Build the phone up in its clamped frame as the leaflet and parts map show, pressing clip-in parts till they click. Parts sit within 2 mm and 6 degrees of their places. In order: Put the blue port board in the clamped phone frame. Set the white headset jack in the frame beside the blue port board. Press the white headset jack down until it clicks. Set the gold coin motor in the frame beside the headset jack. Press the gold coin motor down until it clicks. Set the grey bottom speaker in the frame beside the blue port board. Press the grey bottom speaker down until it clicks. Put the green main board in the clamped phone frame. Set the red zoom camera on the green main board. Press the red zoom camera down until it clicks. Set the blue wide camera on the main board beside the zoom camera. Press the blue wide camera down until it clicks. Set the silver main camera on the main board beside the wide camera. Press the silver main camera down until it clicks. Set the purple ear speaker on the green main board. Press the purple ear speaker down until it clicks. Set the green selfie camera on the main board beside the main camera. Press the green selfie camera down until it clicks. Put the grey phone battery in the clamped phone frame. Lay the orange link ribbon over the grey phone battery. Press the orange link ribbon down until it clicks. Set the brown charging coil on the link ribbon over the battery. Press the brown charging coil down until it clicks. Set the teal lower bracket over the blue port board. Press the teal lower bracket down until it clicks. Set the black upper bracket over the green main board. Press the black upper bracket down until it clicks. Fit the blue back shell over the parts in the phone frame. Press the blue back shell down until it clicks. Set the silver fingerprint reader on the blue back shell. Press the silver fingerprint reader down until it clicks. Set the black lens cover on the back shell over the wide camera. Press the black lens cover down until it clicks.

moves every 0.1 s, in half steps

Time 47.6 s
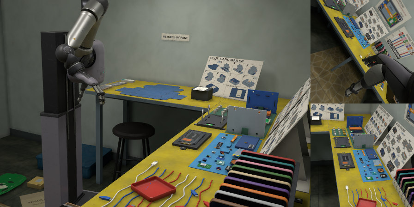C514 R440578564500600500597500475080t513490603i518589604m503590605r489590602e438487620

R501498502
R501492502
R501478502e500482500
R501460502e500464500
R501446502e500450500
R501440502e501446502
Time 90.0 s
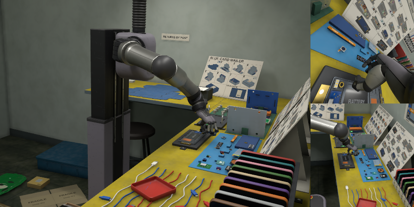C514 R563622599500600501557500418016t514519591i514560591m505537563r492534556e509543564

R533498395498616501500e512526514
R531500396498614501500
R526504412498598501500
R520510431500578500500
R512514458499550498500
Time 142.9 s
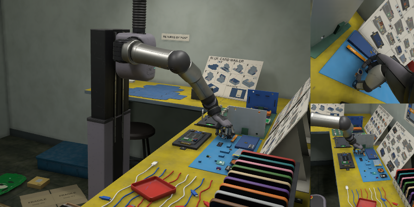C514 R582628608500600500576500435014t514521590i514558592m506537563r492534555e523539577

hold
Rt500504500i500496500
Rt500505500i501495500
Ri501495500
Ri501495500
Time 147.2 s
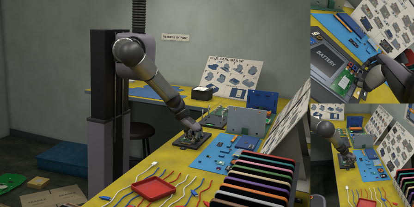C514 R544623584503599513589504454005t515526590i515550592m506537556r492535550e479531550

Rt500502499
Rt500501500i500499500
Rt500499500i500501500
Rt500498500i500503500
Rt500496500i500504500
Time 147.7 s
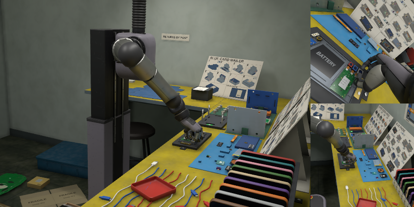C514 R544624584503599515588505454006t515525590i515551592m506537556r492535550e478531550

Rt500497500i499505500m500500501r500500501
Rt500499500i499503500m500500503r500499503
Rt500501500m500500505r500499504
Rr500499504
R499496503t500501500m500500504
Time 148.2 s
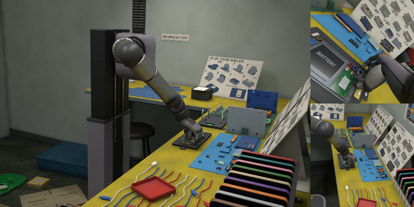C514 R544624584503599515588505454010t515523590i514555592m506537560r492534553e478531550

R499494503r500500502
R501492502
R498490501497500499500t500504500i501495500
R496488500488500502500t500505500
R488486499477500503500i501495500
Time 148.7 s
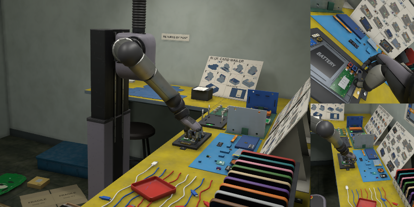C514 R544623584503599515588504454007t515525590i515553592m506537562r492534555e478530550

R488486499475500504500i500494500e513496502
R489490501479500504500i500495500
R494494501486500503500t500501500i501495500
Rt500502500i501495499
Rt500504500
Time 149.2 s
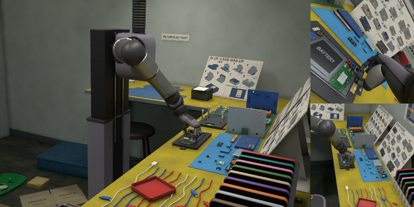C514 R542621583500600501588500453000t515529591i516545592m506537562r492534555e481530551

R499498503t500504500
Rt500504500
Rt500504500i500499500
Rt500505500
Rt500501499i500498499
Rt500502498i500496498m500500498r500500498
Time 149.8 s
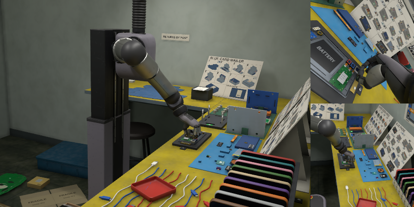C514 R542621583500600500588500453000t514534591i516543592m506537562r492534555e481530551

Rm500500497
R501500502t501503498r500500497
R502504504m500500497
R503508505r500501498
R503508505
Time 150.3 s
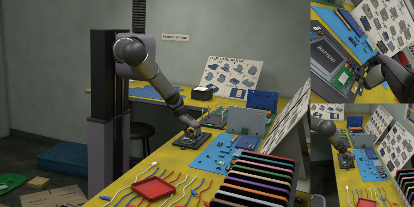C514 R542622583500600500588500453000t515533590i516542591m506537558r492534552e481530551

R502508504
R501508502
R501512502t500502499i500498499
R501516502
R499518503
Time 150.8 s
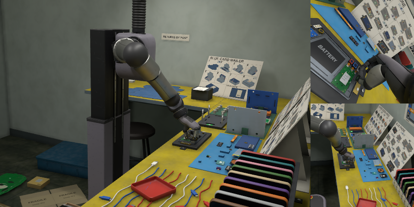C514 R542623583500600500588500453000t514533590i516542591m506537558r492535551e483531551

R499522503t501504498i501497498m500500499r500500499
R499524503m500500498r500500498
R499526503t501505499
R500526504m500500498r500501498
hold
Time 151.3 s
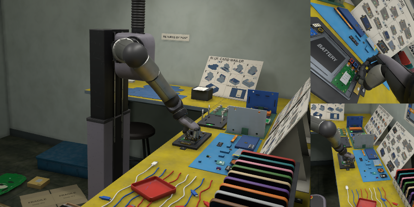C514 R542624583502600500588498453000t515533588i517542589m506537555r492535549e483532551

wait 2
R500518504t500503500i500498501
R500508504t500499501i499503502m499500503r500499503
R500494504t500495502i499509503m499499506r500498506
R499480503500500504500t500493502i499511503m500499506
R504476491499508503500t500493502i498512503m500500505r500499504
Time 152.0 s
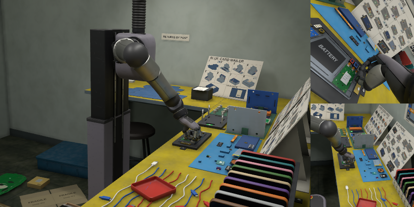C514 R542623584500600500588500453000t515530590i516548591m505536560r492534554e483531551

R508480473498522501500
R519488441500548500500i499502500e500500500
R531496405500574500500i500499500e513504502
R542498377500594500500i500498500e526508507
R545498361500608500500e542508512
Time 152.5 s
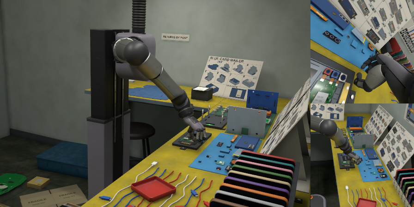C514 R546621573500600500571500430007t515526590i515554592m505537562r492533555e484530551

R547498356498614501500e553510515
R548498353498616501500e562518519
R548498353498616501500
R546500359499612498500
R539506380499596498500
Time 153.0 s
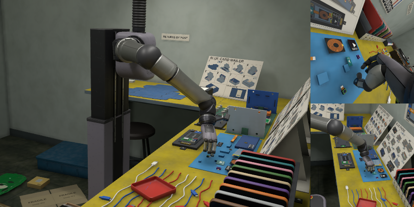C514 R556621539499600500492500400006t515526590i515553592m505537562r492534555e497534555

R531514407499574498500
R520516442499548498500
R509514470
hold
hold
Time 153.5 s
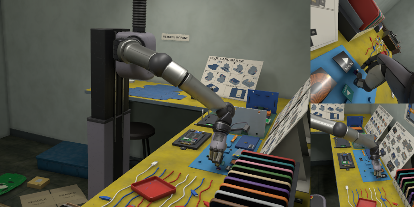C514 R560624527500600501459501409006t515526590i515553592m505537562r492534555e506541561

hold
R498500501
hold
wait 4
R499502503
R499506503500498500500
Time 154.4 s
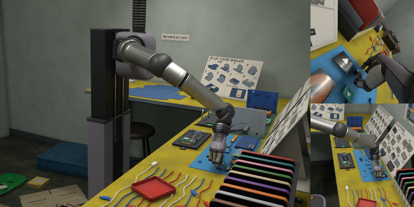C514 R560625527500600500459500409006t515526590i515553592m505537562r492534555e506541561

R500512504
R499514503
R499512503
R499508503
hold
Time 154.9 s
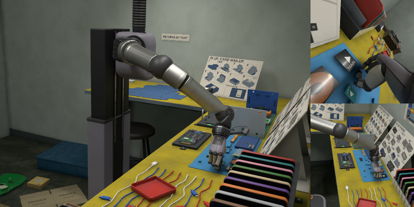C514 R560627527500600500459500409006t515526590i515553592m505537562r492534555e507543562

hold
hold
Rt500504500i500495500
hold
Ri501495500
Rt500503500i501495500
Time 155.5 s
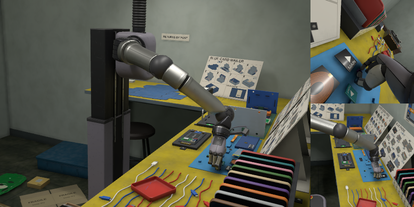C514 R560628527500600500459500409001t515529591i515549592m505537562r492534555e507543562

Ri501495500
Rt500498500i500499500
Rt500501499i500498498m500500499
Rt500502498i500497497m500500497r500500498
Rt500504498i500496498
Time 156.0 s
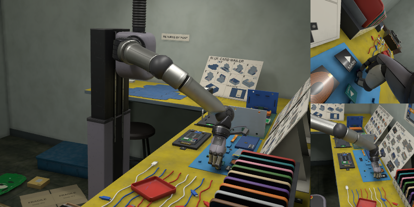C514 R560628527500600500459500409000t515529590i516546592m505537561r492534554e507543562

Rm500500497r500500497
Rm500500497
Rr500500498
Rm500500498r500501498
hold
hold
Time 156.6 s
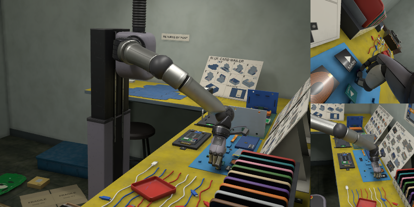C514 R560628527500600500459500409000t514529590i515546592m505537557r492534551e507543562

R499490503
R499480503500498500500
R498466505498494501500
R495458512498484501500
R487464527498460501500
